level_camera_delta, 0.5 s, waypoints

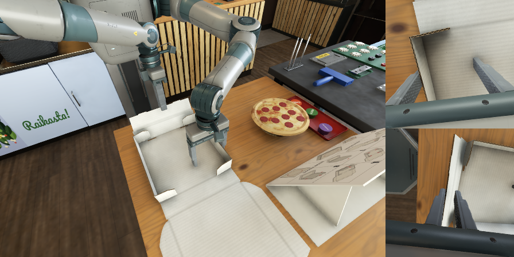R -147 459 576, 5 99 -9, 44 -11 -89, 20. L 24 556 394, 2 100 0, -89 2 -45, 101. Base. Camera 571, -4 72 69, 100 6 0

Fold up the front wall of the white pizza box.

R416540553510500506499 L500511502503500497501 B500500500
